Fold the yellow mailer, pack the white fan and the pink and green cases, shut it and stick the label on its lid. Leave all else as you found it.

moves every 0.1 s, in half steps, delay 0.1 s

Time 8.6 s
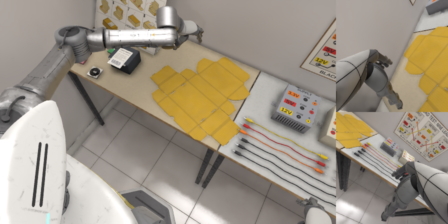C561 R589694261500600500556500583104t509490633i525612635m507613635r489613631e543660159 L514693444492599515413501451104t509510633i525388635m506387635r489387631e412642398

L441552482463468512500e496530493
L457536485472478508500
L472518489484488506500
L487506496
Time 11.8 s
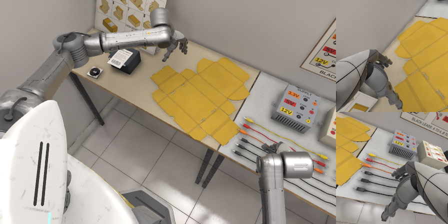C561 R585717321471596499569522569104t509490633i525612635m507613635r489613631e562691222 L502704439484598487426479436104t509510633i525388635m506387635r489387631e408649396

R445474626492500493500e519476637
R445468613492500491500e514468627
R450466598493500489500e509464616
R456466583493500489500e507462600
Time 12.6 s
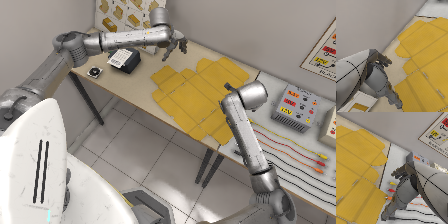C561 R567706364481597487573523565104t509490633i525612635m507613635r489613631e568679269 L502704440484598487426479436104t509510633i525388635m506387635r489387631e408648396

R490488512e499488523
hold
hold
R501498498
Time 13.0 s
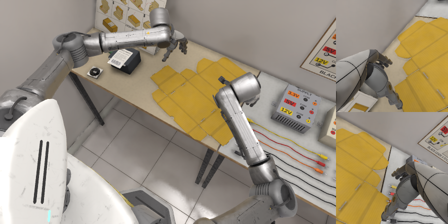C561 R564704367484598486574521564104t509490633i525612635m507613635r489613631e568676274 L502704440484598487426479436104t509510633i525388635m506387635r489387631e408649396

hold
R498500499t500502501i500498501m500498500r500498500 L499500498t500498501i500502501m500502500r500502500
R498504499t501505501i500495501m500494500r500495500 L499506498t501495501i500505501m500506500r500506500
R499510498t501508500i500492500m500491500r500491500 L499512498t501492500i500508500m500509500r500509500
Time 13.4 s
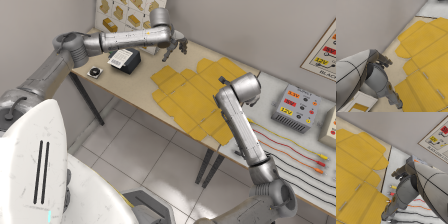C561 R565704368484598486574521564104t509491633i525610635m506612635r489612631e568676274 L502704439485598487426480436103t509509633i525389635m506388635r489388631e408649396

R499514498t502510500i500492499m500490500r500490500 L499514498t502490500i500508499m500510500r500510500
R499516498t502510500m500490500r500489500 L499514498t502490500m500510500r500510500
R499514498t502510500i500495499m500490500r500490500 L498514499t502490500i500505499m500511500r500510500
R499514498t502510500i500493500m500489500r500489500 L498514499t502490500i500507500m500511500r500511500
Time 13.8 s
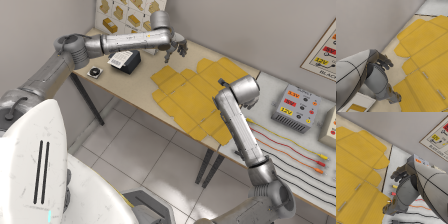C561 R565708367484598486574521564080t511504634i525600635m506599635r489599631e567678273 L502707439484598487426479436080t511496634i525400635m506401635r489401631e408650396

R499514498t502511500i500490500m500489500r500489500 L499514498t502489500i500510500m500511500r500511500
R499514498t502510500i500489500m500494500r500495500 L499514496t502490500i500511500m500505500r500505500
R499512498t501504500i500495500m500495500r500495500 L499512498500498500500t501496500i500506500m500505500r500505500
R499512498t500503500i500495500m500496500r500496500 L499512498t500497500i500505500m500504500r500504500
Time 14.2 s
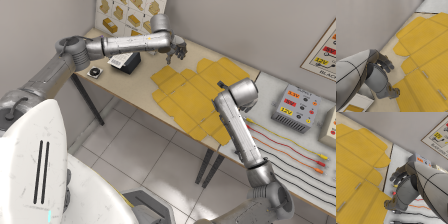C561 R564711367484598486574521564056t513516634i525588635m506588635r489588631e566679272 L502711439484598486426479436056t513484634i525412635m506412635r489412631e409652395

R499514498t500502500m500498500 L499514498t500498500m500502500
R499514498t501515498i500491499m500496499 L499514498t501485498i500509499m500504499
R499514498t500501500i500498500m500499500 L499514498t500499500i500502500m500501500
R498514499t500506500i500496500m500497500 L499514498t500493499i500505500m500503500
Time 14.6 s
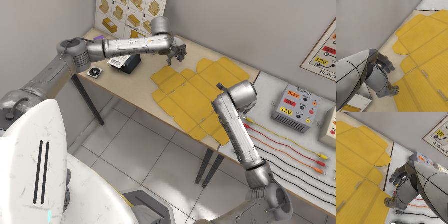C561 R564714367484598486574521564042t514524633i525582635m506583635r489584631e566680271 L502714439484598486426479436042t514476633i525418635m506417635r489416631e409654395

R498514499t499493501i500502501m500501501 L499514498t499507501i500497501m500499501
R499512498m500501500 L499512498m500499500
L499508498
R499502498i500501500
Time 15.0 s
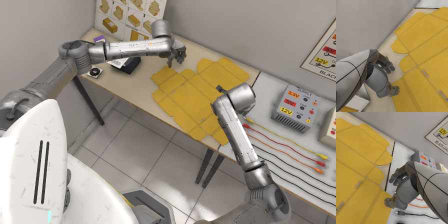C561 R564717367484598486574521564048t513519634i525583636m506583635r489584631e565682271 L502717439484598486426479436048t513481634i525417636m506417635r489416631e410655394

hold
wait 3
R499496498 L499496498
R499494498
hold
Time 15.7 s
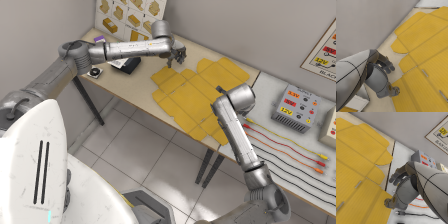C561 R564718367484598486574521564049t513518634i525583636m506584635r489584631e565682271 L502718439484598486426479436049t513482634i525416636m506416635r489416631e410656394

hold
R499502498 L499500498
R496514499 L499512498
R493526502 L499526498
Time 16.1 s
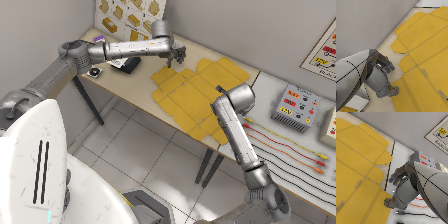C561 R564717367484598486574521564049t513518634i525584636m506584635r489584631e565682271 L502718439484598486426479436049t513482634i525416636m506416635r489416631e410656394

R493532504 L499532498
R493534504 L499532498500502500500
R496530501 L494528498
R497524497 L495524496
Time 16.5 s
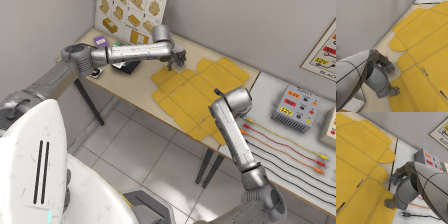C561 R563724368484598486574521564049t513518634i525584636m506584635r489584631e563684271 L502724439484598486426479436049t513482634i525416636m506416635r489416631e411659393

R497522497 L495522494
R499522498 L495520494
R499512498 L497512495
hold
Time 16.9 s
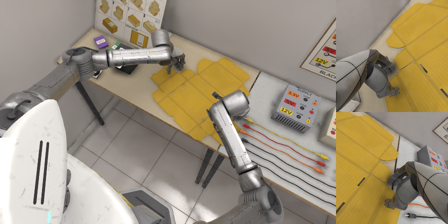C561 R563730368484598486574521564049t513518634i525584636m506584635r489584631e561686270 L501729439484598486426479436049t513482634i525416636m506416635r489416631e411661391

hold
L499502498
R499502498 L497502497i501500500
R495500494 L492502491
R492500491500498500500 L486500485499498502500
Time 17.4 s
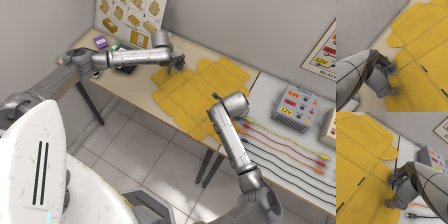C561 R563730368484598487574521564049t513518634i525583635m506584635r489584631e561686270 L501730439485598486426479436049t513482634i525416635m506416635r489416631e411662391

R488500490 L482500482
R488500490 L482500484499498502500
R485500489e502498499 L479500485
R481498488i501500500e501498498 L477500487
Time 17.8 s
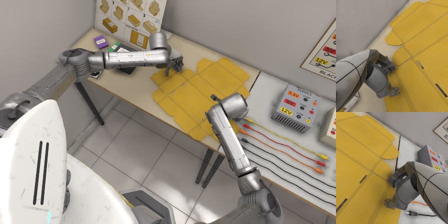C561 R561730367485598487574520564049t513518634i525584636m506584635r489584631e561687268 L499730436484598486427479435049t513482634i525416635m506416635r489416631e407663391

R476500489499498502500 L473500486
R472500488 L468500482500498500500i499501500
R472500483498496499500i500499500 L463500476500496500500
R474500482498494499500 L461500471498494501500e460500501
